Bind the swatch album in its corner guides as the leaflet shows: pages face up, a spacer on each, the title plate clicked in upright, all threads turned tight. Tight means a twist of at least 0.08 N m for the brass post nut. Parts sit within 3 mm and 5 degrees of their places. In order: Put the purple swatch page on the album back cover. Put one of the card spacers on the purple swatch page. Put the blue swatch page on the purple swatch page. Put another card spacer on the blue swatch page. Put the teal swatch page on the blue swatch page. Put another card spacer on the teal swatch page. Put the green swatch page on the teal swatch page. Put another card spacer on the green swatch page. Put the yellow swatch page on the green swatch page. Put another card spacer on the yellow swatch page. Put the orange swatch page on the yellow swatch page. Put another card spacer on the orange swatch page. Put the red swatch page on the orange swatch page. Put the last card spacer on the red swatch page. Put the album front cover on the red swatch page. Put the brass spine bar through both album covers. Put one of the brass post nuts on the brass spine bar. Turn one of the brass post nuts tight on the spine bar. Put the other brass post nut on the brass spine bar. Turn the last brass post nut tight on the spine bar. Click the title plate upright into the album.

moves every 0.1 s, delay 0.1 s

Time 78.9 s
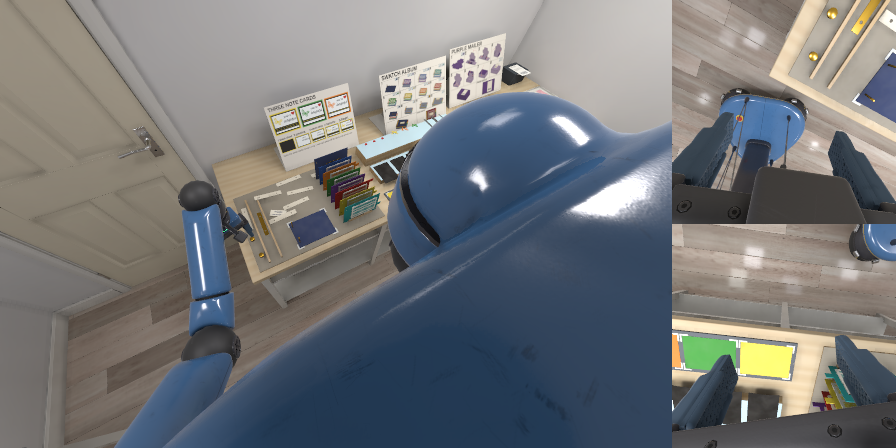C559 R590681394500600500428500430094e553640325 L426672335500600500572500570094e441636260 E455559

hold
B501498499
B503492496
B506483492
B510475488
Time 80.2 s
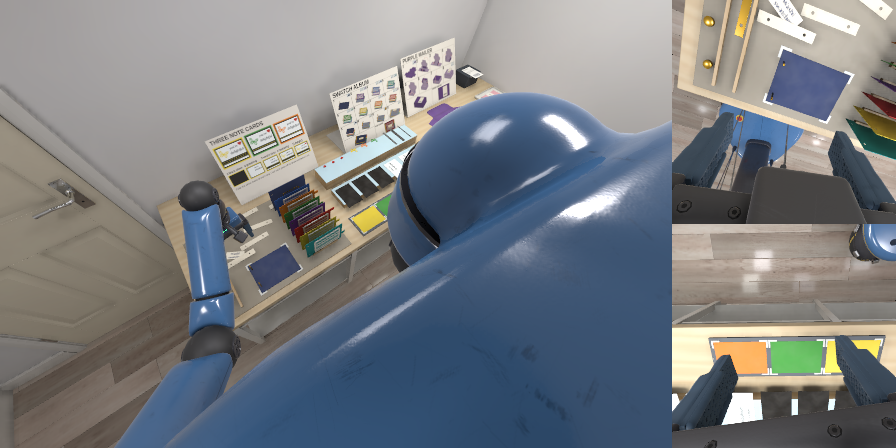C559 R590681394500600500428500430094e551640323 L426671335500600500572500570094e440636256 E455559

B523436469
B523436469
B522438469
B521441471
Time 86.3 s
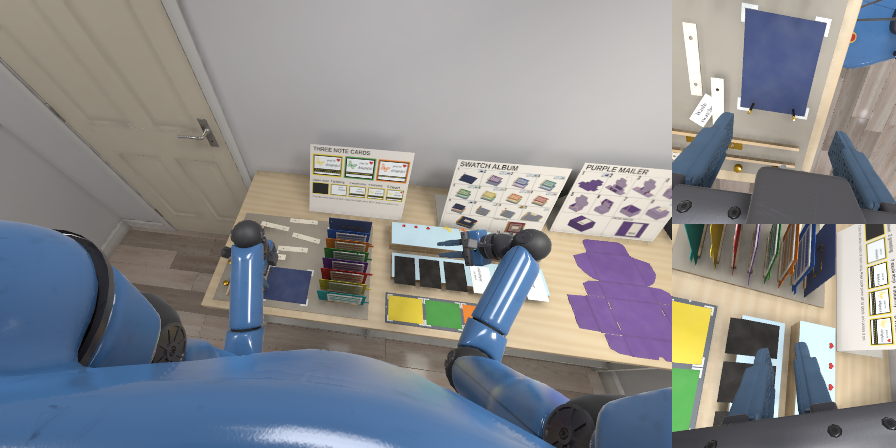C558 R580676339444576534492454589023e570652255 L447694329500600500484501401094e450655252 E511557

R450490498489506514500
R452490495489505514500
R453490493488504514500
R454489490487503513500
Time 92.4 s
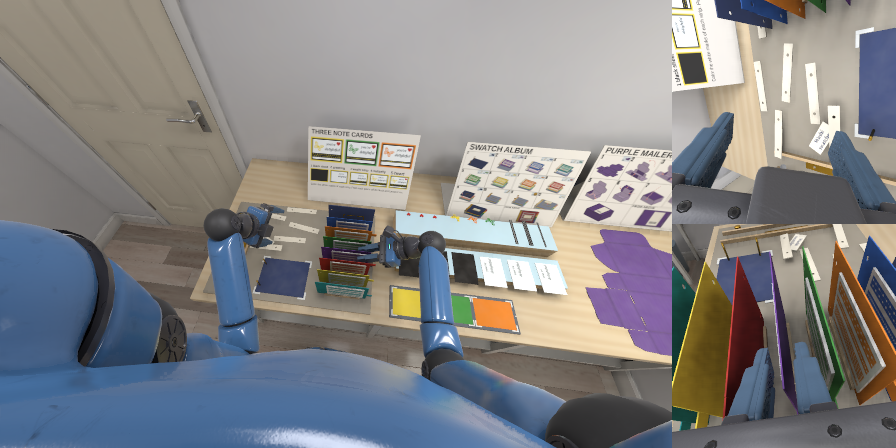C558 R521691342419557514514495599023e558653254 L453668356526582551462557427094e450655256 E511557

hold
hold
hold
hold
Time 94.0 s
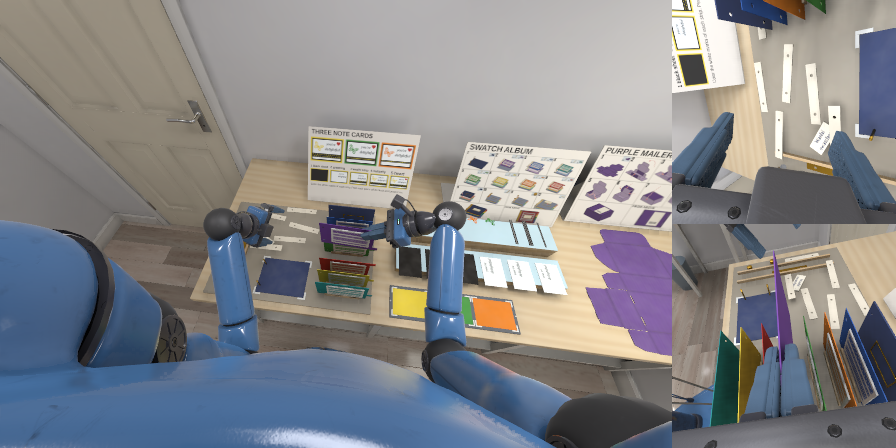C558 R520657342419557513517502599005e559651260 L453668356527582551461557428094e450655256 E511557

R490501504484505505500
R490504504484506505500
R490505504484506505500
R490505504484505505500
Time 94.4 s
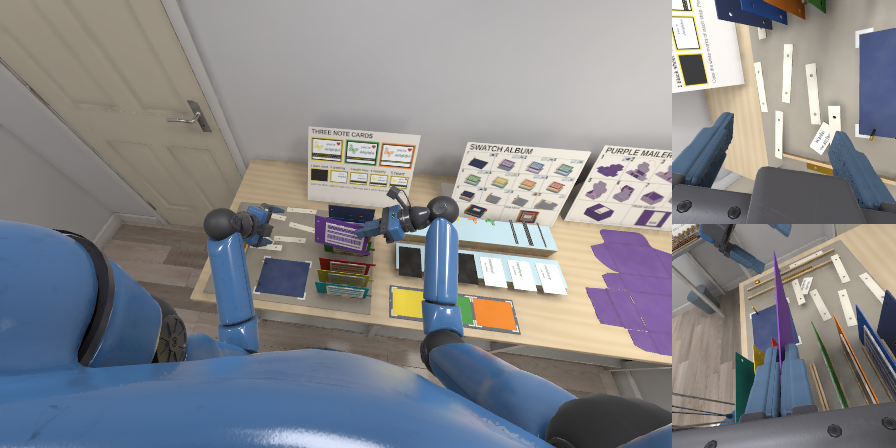C558 R516658344415552506524528593005e558650264 L453668356527582550461557428094e450655256 E511557

R490504504483505505500
R490504504483506505500
R490505505484506506500
R490505505484506505500
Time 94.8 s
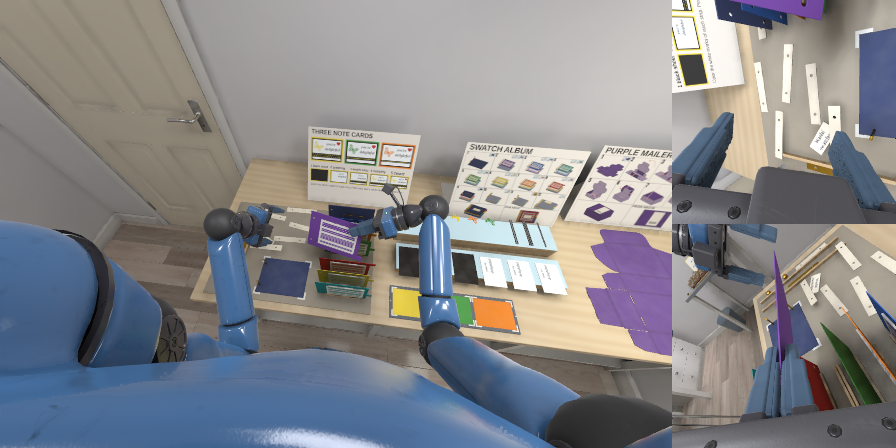C558 R511661346411545500527553580005e558649268 L453668356527582550461557428094e450655256 E511557

R490504505484506505500
R490504504484506505500
R489504504484505505500
R487504505485505505500
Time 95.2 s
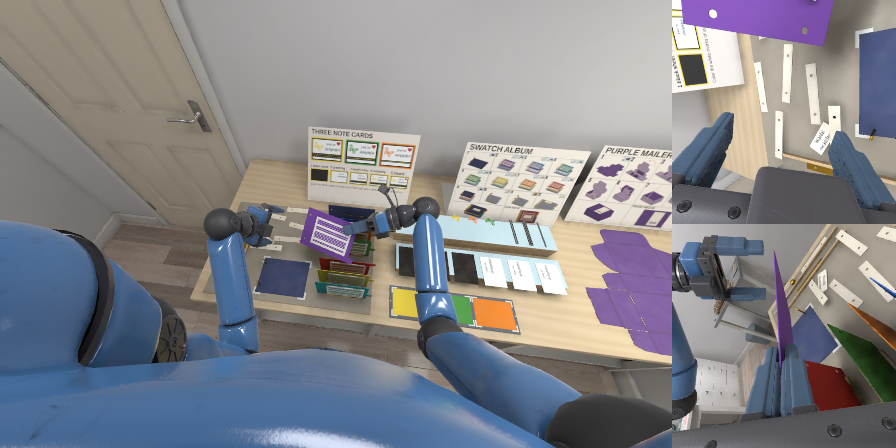C558 R506663348408538497528573562005e557648270 L453668356527582551461557428094e450655256 E511557

R480504507489504504500
R472505508493503502500
R465505508496501501500
R460506509
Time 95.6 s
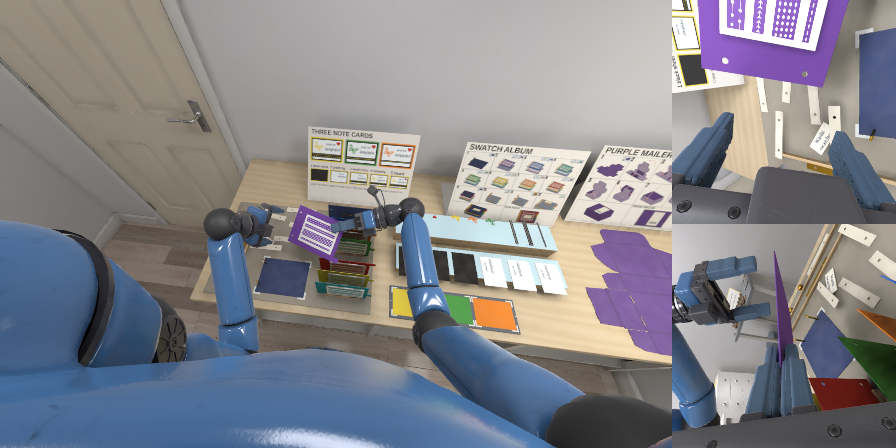C558 R494665352406533496527582551005e553646274 L453668356527582551461557428094e450655256 E511557

R459506510
R461505510
R468504507
R477503505
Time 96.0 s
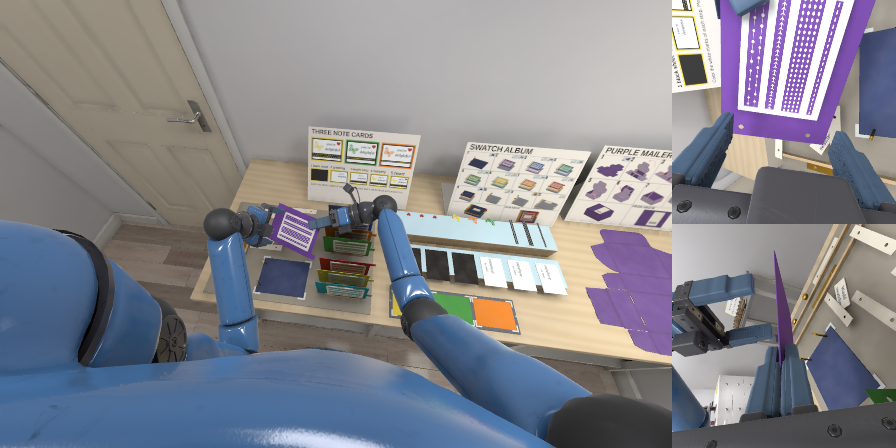C558 R479667356406533496527582550005e549643279 L453668356527582550461557428094e450655256 E511557

R488501503
hold
hold
hold
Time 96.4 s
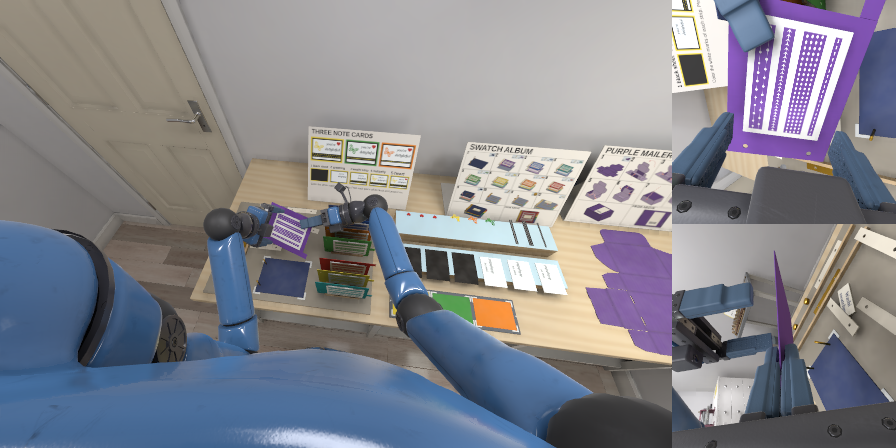C558 R474668357406534497527582551005e546642281 L453668356527582550461557428094e450655256 E511557

hold
hold
L501502502500500499500
L502506504501501498500
L503509506501501496500
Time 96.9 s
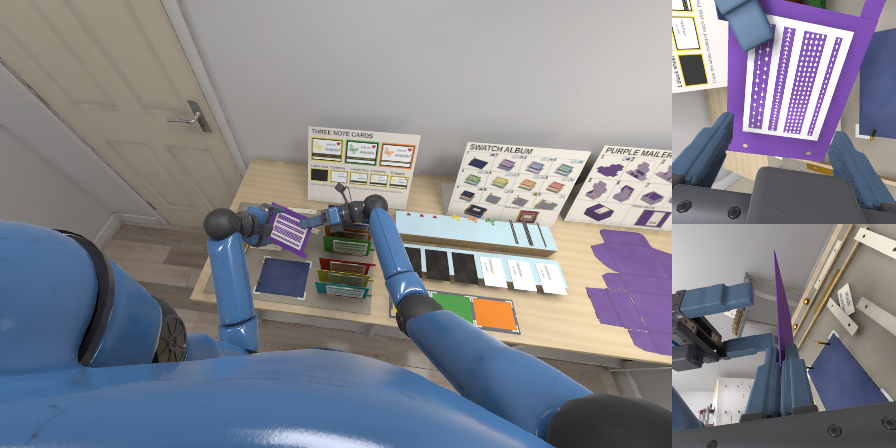C558 R475668357406534497527582551005e546642281 L454668356527582550462557428094e450655256 E511557

L504511506501501496500
L503510506501501498500
L503507504500501499500
L502503503
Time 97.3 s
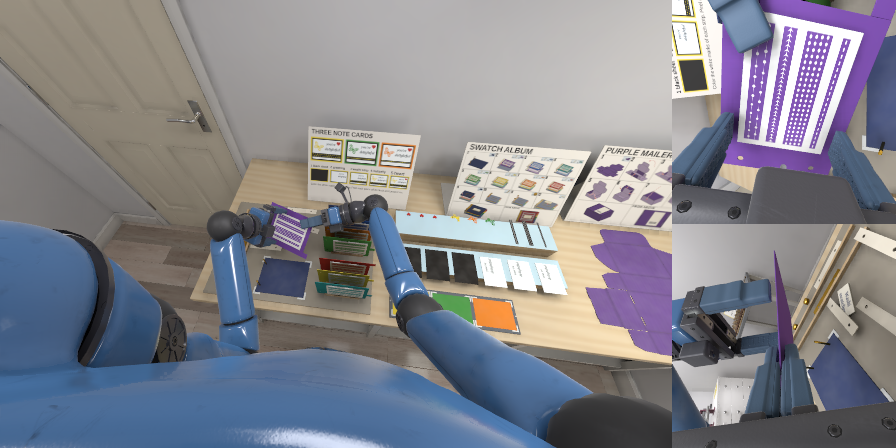C558 R475668357406534497527582551005e546642281 L455673359532580551463560429094e450655256 E511557

L501502501
hold
hold
L500500500500500500476
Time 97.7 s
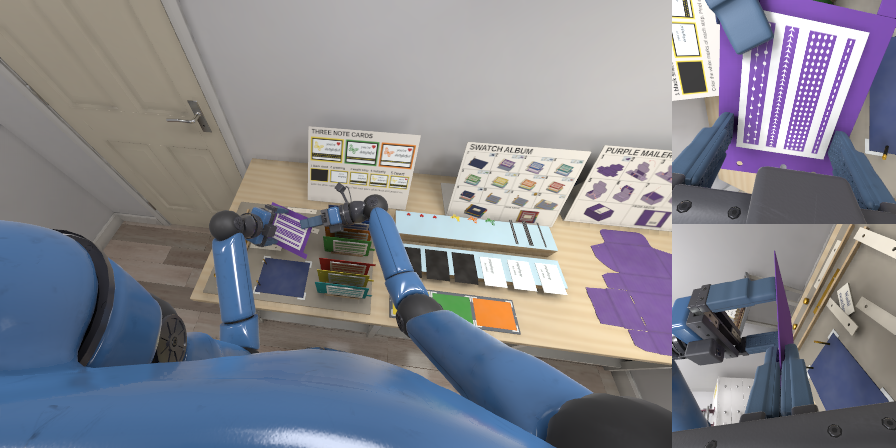C558 R475668357406534496527582551005e546642281 L456674360533580551463560429094e450655257 E511557

hold
hold
hold
hold
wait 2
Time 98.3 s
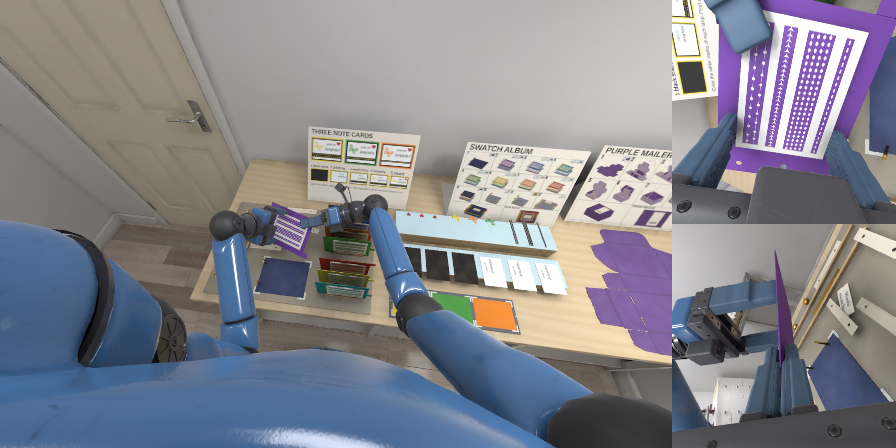C558 R475668357406534497527582551005e546642281 L456674360533580551463560429087e450655257 E511557

hold
R499500499500500500517
hold
hold
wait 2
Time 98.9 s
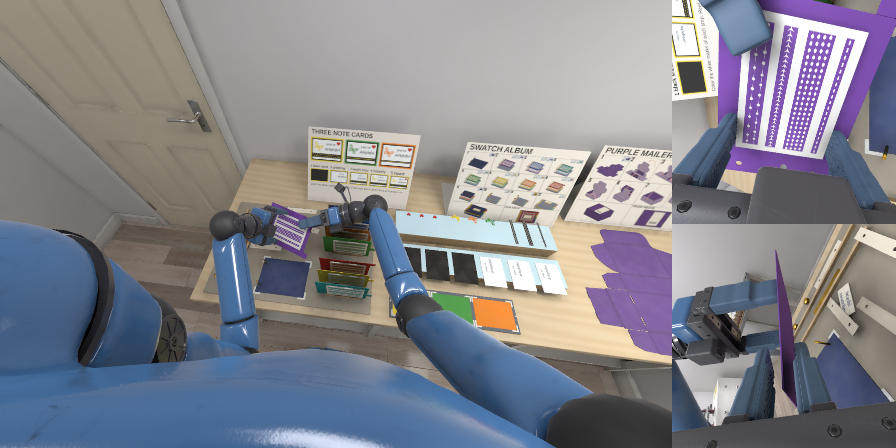C558 R474668357406534497527582551022e546642281 L456674360533580551463560429087e450655257 E511557

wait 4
R501499500
R506498500
R514495501 L500500499
R523493501501500500500 L500503497498499500500
R531492502503499499500 L499509493494498501500
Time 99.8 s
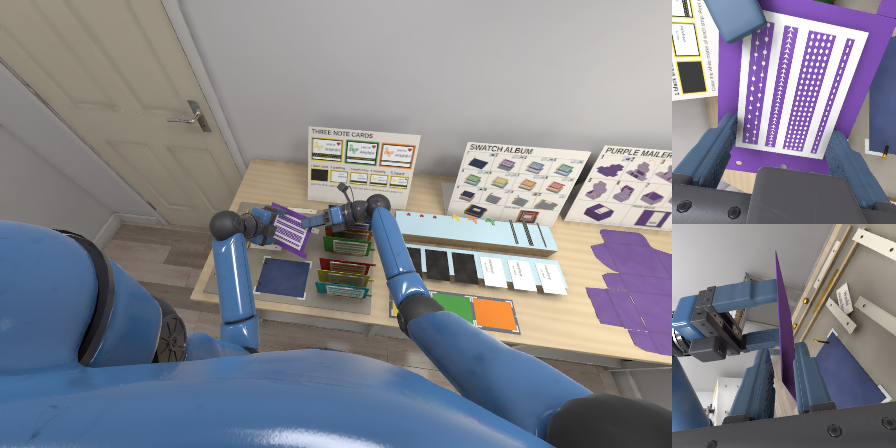C558 R477667357406534497527582551022e547642280 L456674360533580551463560429087e450655257 E511557

R534494503507497497500 L498516487490496502500
R534499505511495495500 L496521483487494504500
R532503506514494494500 L495524479485493505500
R531504506516494494500 L494524477484493505500
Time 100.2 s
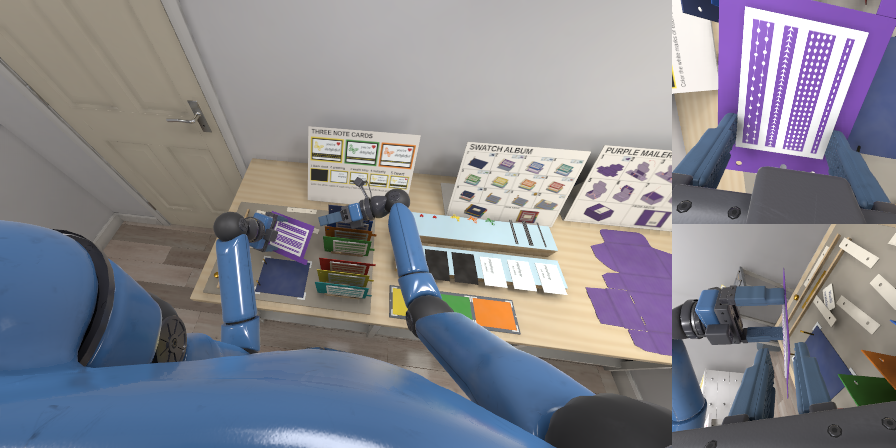C558 R492665358408538497529575560022e552643280 L454681355527587541466548419087e450655256 E511557

R531505506516494493500 L493522476484492505500
R531506506516493493500 L493520476485491506500
R532505506516493493500 L493518476485491507500
R532505506516494493500 L492517475485491508500
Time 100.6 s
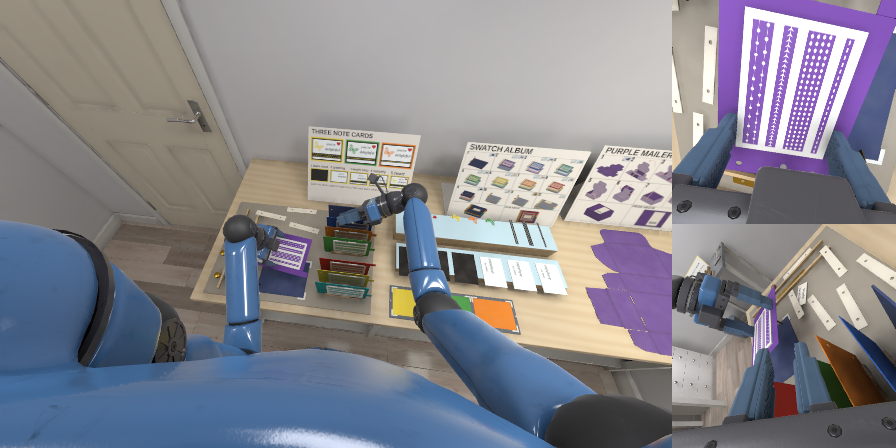C558 R506667361412548499529554579022e556642282 L451691344515596522474525407087e450655255 E511557

R531505507516494493500 L492515477487492507500
R531505507516494493500 L493514480490493506500
R531505507515493493500 L495514486493495505500
R531505507515493493500 L498512494496498502500
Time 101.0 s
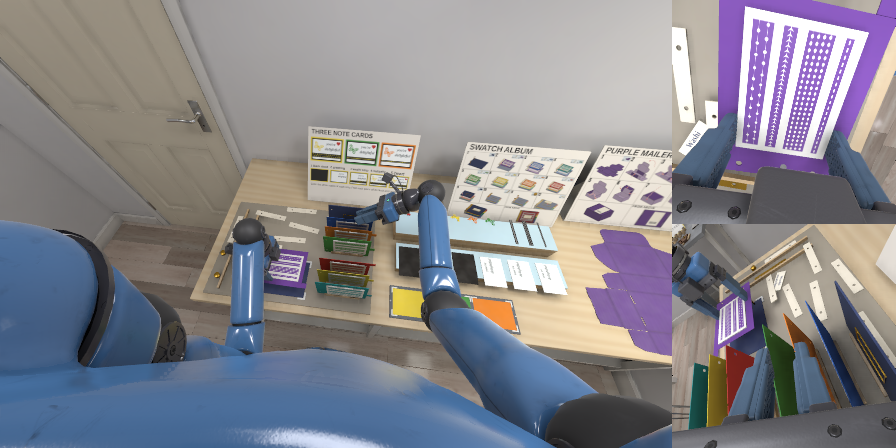C558 R520669364418557504525530592022e560642282 L448698334503600504485504401087e450655254 E511557

R531505507516494494500 L499508498
R530506507516494494500 L500503500500500500500
R525510506513495494500 L500501500
R516516504509497496500
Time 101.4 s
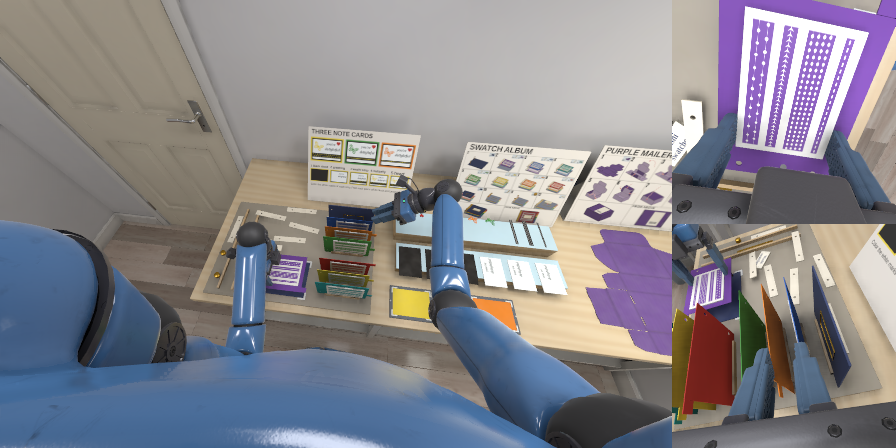C558 R536673367424564511516502599022e565641282 L447702333500600500487500401087e450655254 E511557

R507519502505498498500
R501518501
R499512501
R499506500
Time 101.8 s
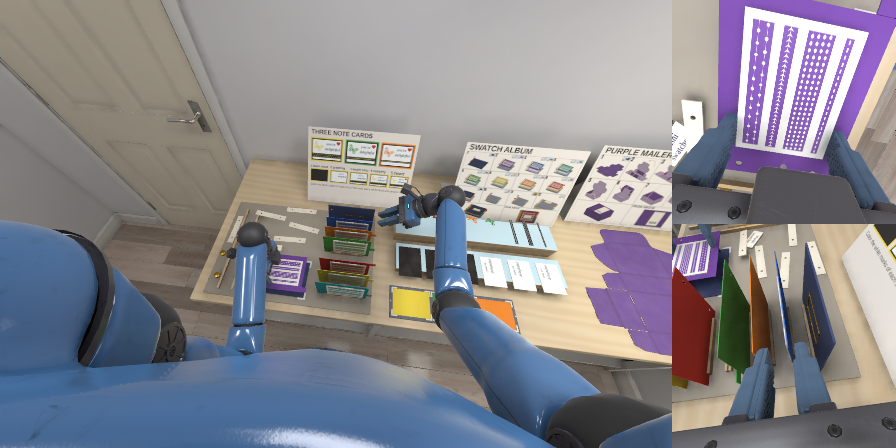C558 R539680368425565513513495599022e566641282 L447702333500600500487500401087e450655254 E511557

hold
hold
hold
hold
R497502501
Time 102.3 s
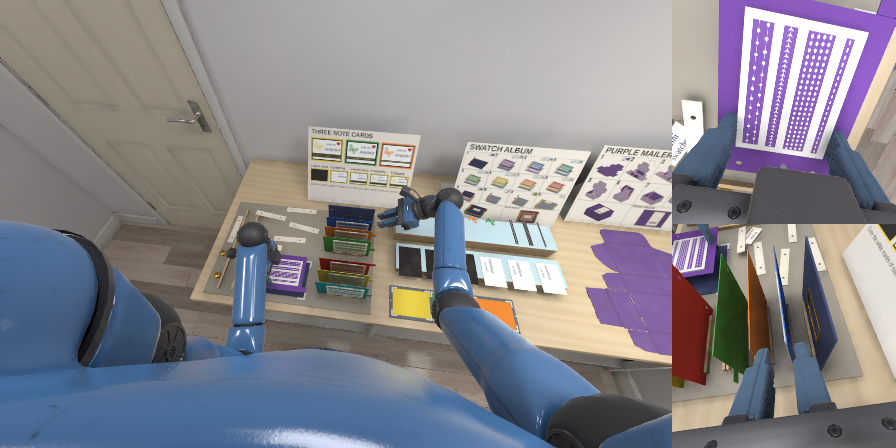C558 R538681368425565513513495599022e566641282 L447702333501600500487500401087e450655254 E511557

R494504502500501499500
R491507503 L500502500500500501500
R488511504499500499500 L500503500
R485513504 L500505499
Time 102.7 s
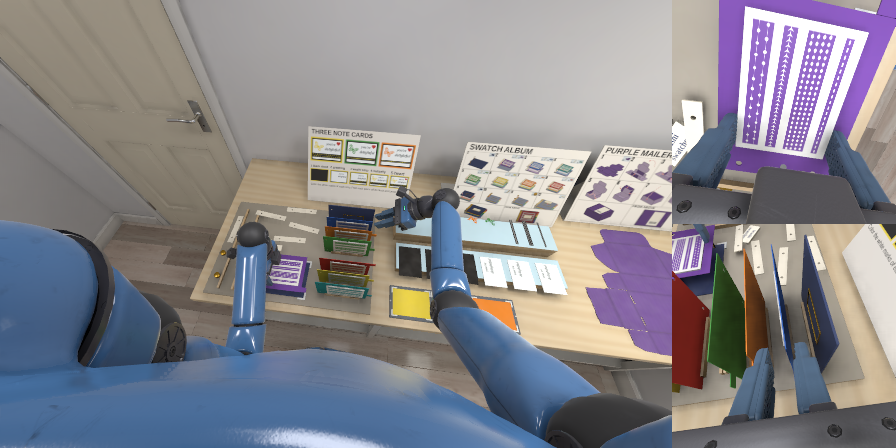C558 R536683369426566514514495599022e564641282 L447702333500600500486500401087e450655254 E511557

R484513503 L499508500
R485513502 L499511500
R486512502 L500514500
R490509502 L500516500
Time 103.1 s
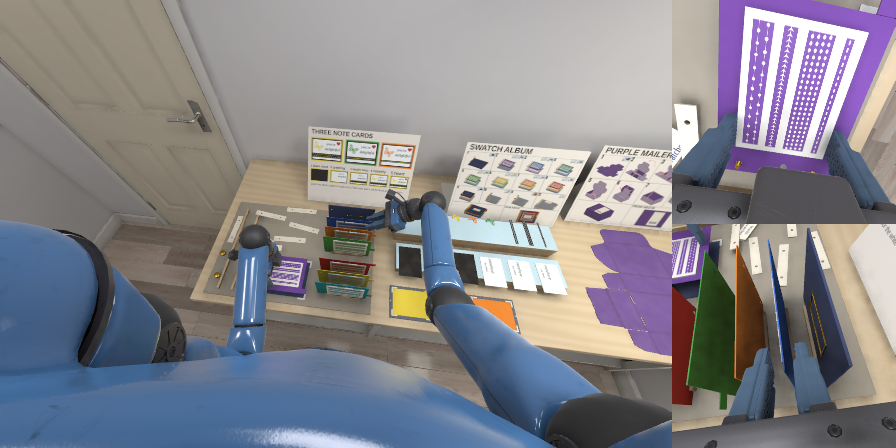C558 R529689370426566513514496599022e562640284 L447706333500600500486500401087e450655253 E511557

R494505501 L500516500
R497502500 L500513499
L500508499
L500504500
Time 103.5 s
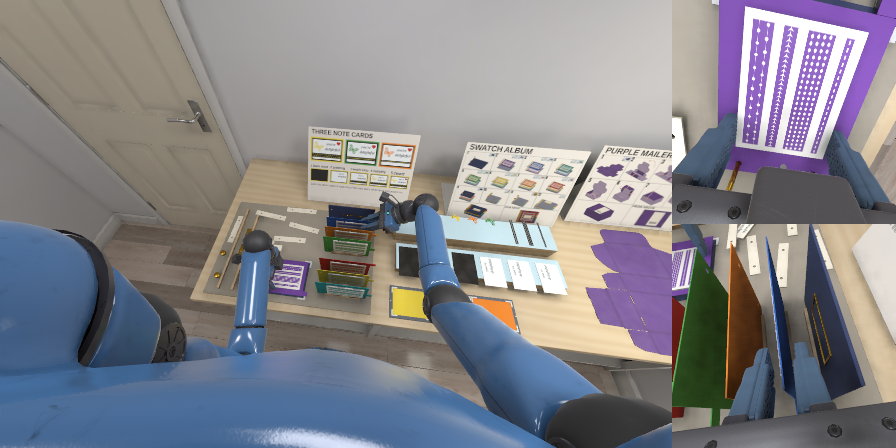C558 R526692371426566513514496599022e561640285 L447713333500600500487500401087e450655253 E511557

hold
hold
hold
R500500500500500500478 L500500500500500500510
hold
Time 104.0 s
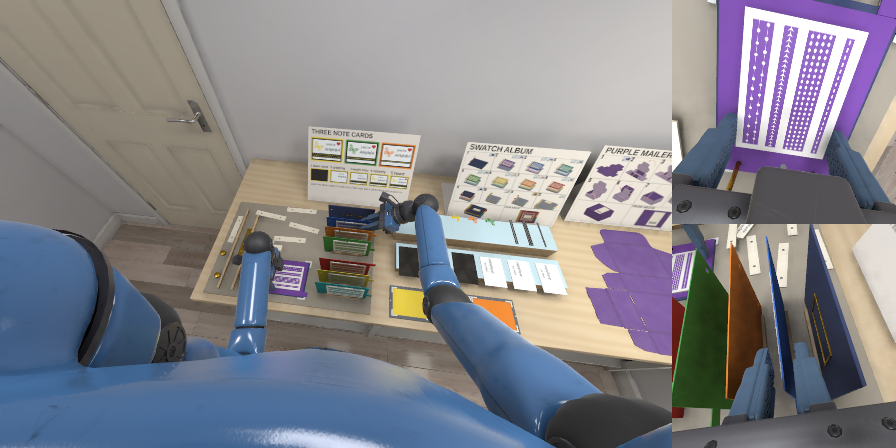C558 R526692371426566513514496599022e561640285 L447714333500600500486500401087e450655253 E511557

hold
R500499500
hold
hold
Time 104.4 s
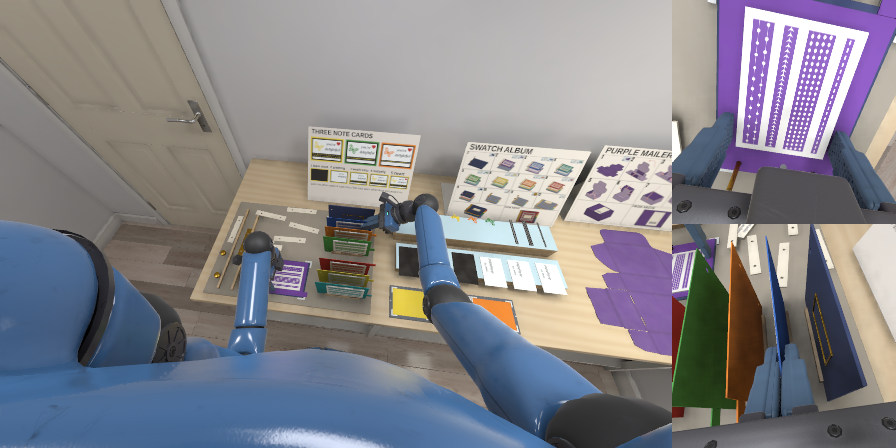C558 R526692371426567512513496599005e561639285 L447714333500600500486500401094e450655253 E511557

hold
hold
hold
R500496500 L500494499
R500491500 L500486500
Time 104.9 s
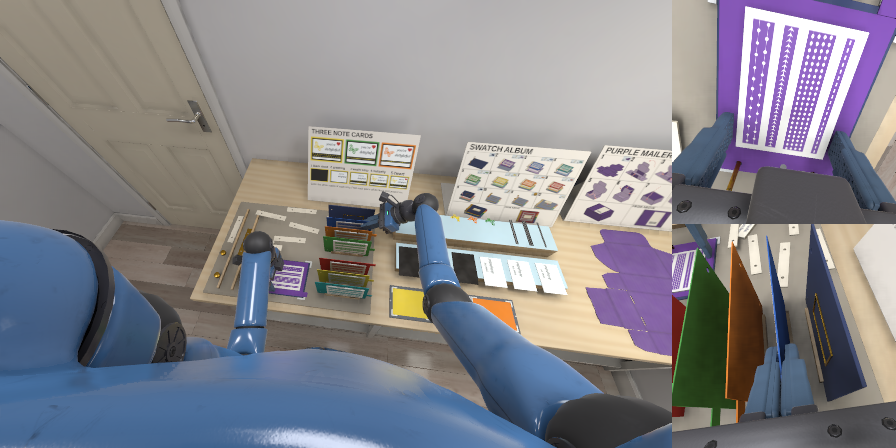C558 R526692371426567512513496599005e561639285 L447714333500600500486500401094e450655253 E511557

R501483500 L500479503
R501475500 L499475508500501500460
R500466500501501500500 L496479521500502500460
R500461500 L493488535500502500460
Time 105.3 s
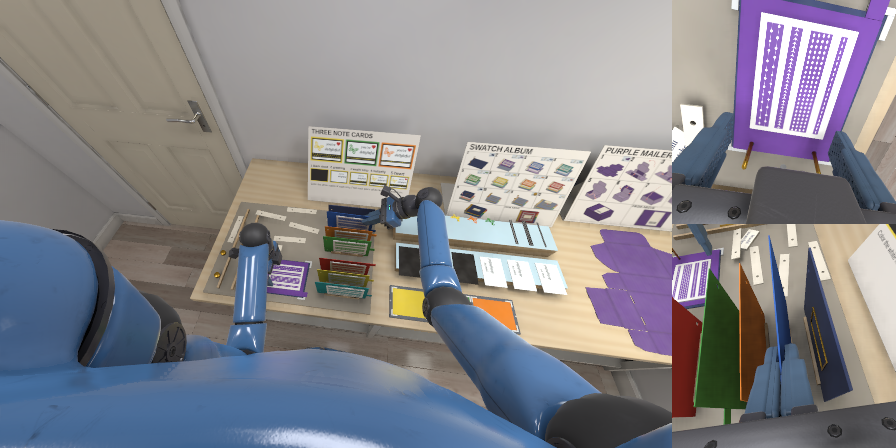C557 R526683371427567514514496599005e561640284 L447704336500600500485500401094e450655255 E511557

R500459500500500501500 L492496545499502500500
R500458501500500501500 L491499551500502500460
R500461501 L491500552501502500468
R500467500 L491500551501502500500
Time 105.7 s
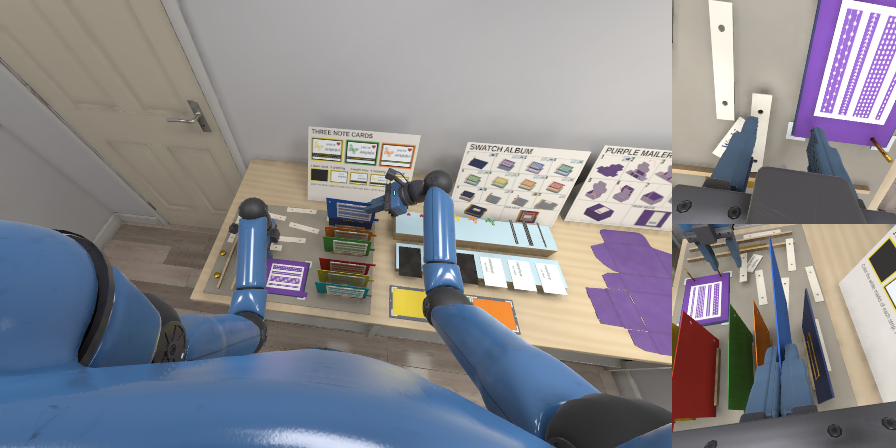C558 R526665371427566514515495599005e561640284 L443703356500600500482500402043e449654274 E511557

R500478499 L491499551500502500500
R500489499 L491499552500503500500
R500496500 L491500551501503501500
L491503548501502502500
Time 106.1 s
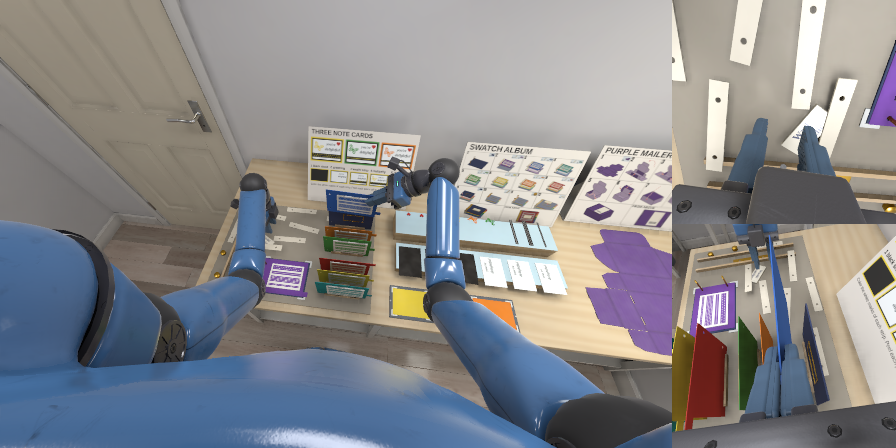C558 R526656371426566514515495599005e561639286 L439703382500600499478499402032e446642303 E511557

L492508540502502504500
L493511531503502505500
L495510519502501505500
L497507510502500504500
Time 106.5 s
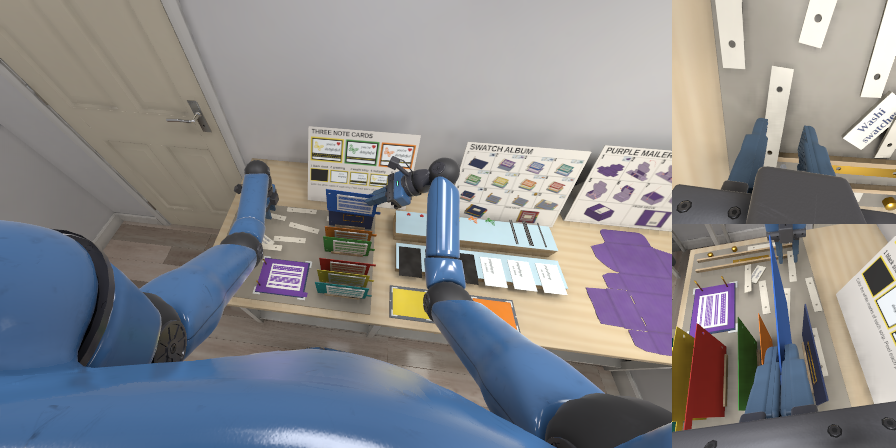C558 R526657371426566514515495599005e561639286 L436707396494600501476500403032e445633315 E511557

L500504503
L500501500
hold
hold
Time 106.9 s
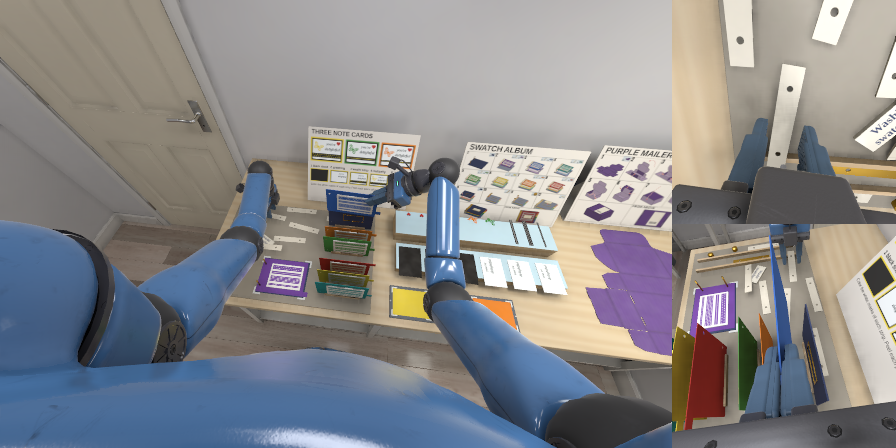C558 R526656371426566514515495599005e561639286 L435708397492600502476500403032e446631318 E511557

L500502500500500501500
L499505500500499501500
L499507501
L499509500500498500500
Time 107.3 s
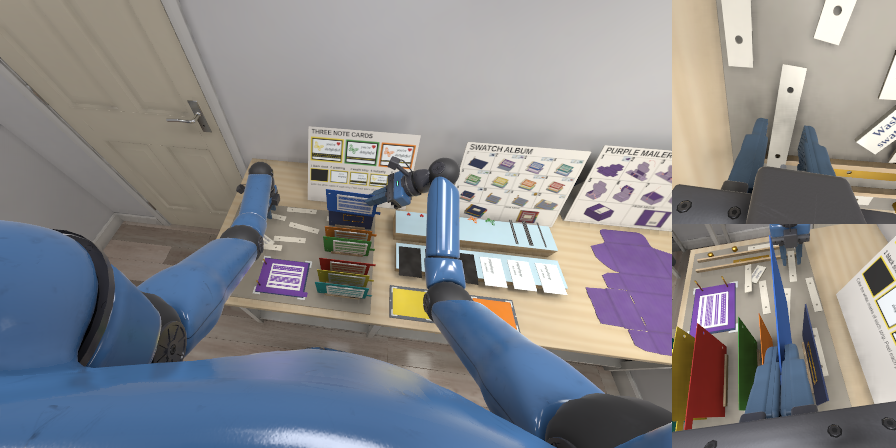C558 R526656371426566514515495599005e561639286 L435710397491600502477500403032e446631319 E511557

L499510500
L499508500
L500504500
L500502500
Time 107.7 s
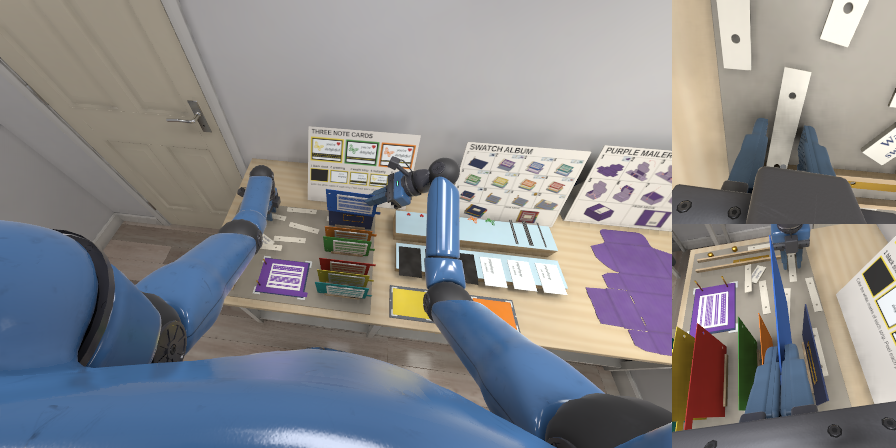C558 R526657371426566514515495599005e561639286 L435714398491600502478500402032e445628321 E511557

L500501500
hold
hold
L500500500500500500468
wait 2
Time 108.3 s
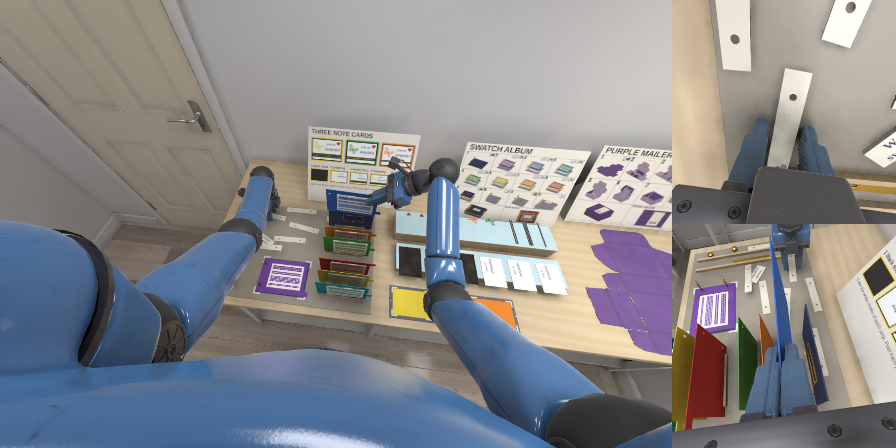C558 R526656371426566514515495599005e561639286 L435714398491600502478500402032e445628322 E511557

hold
hold
hold
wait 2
L500496499
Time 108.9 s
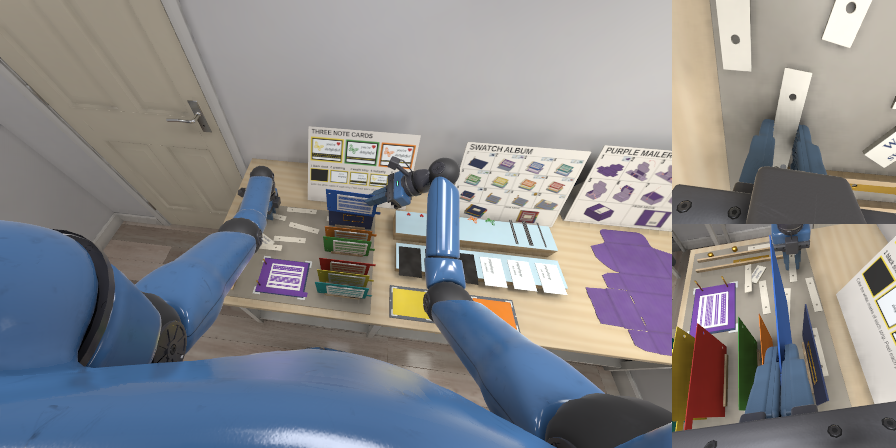C558 R526656371426566514515495599005e561639286 L435714398491600502478500402021e445627322 E511557

L501492498500499500500
L501485494500497498500
L502479489499493496500
L502476482499489495500
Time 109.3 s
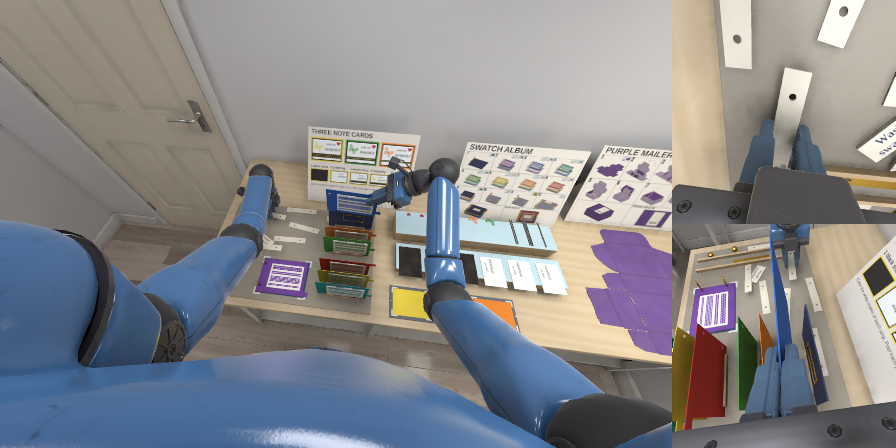C558 R526657371426566514515495599005e561639286 L435711397492600502480500402021e445631318 E511557

L502477477499486494500
L501484475499483496500
L500492476499482498500
L500498476499482499500
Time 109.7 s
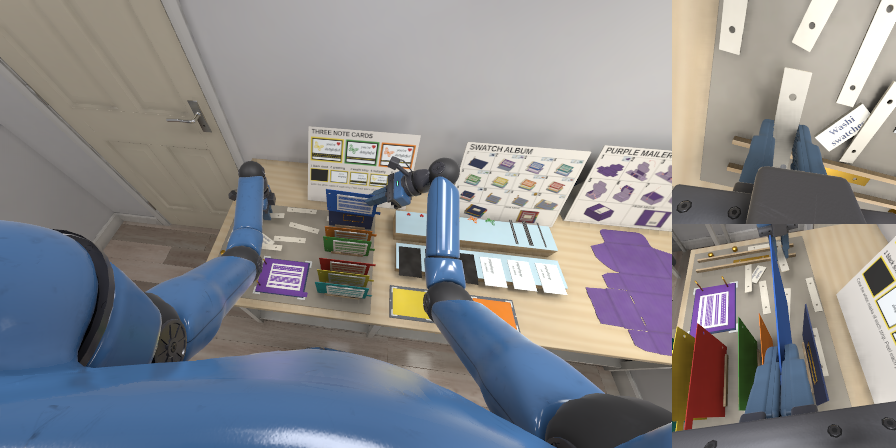C558 R526656371426566514514495599005e561639286 L436701388499600500501500400021e445639308 E511557

L500500476500482499500
L501500476500481500500
L501500476499481500500
L500500477500482500500
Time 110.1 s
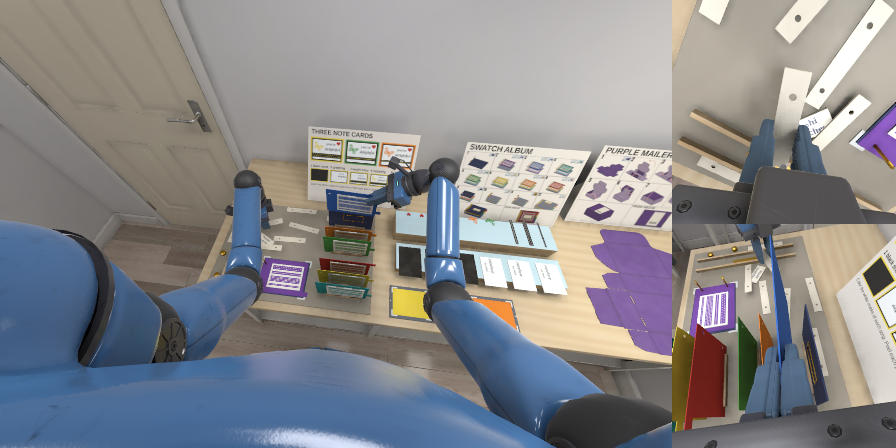C558 R526657371426566514514495599005e561639286 L436701377500600500529500404021e445645297 E511557

L500500476500482500500
L500501476500482500500
L500501476499482500500
L500500476499482500500
